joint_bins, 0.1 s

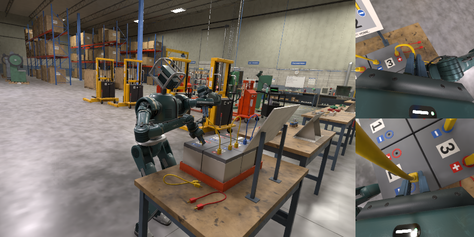R joints 66 50 -65 122 79 -64 3, 434 -72 239, 27 58 -77, 91 -43 0, 19. L joints 103 12 -74 98 76 -71 40, 464 -122 431, 47 -54 -70, -77 -64 -2, 6. Torso joints 377. Base. Camera 981 -1222 665, -54 81 -22, 82 56 7

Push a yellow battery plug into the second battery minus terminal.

132 127 127 131 129 119 133 0 128 130 128 130 128 129 127 0 128 128 128 128
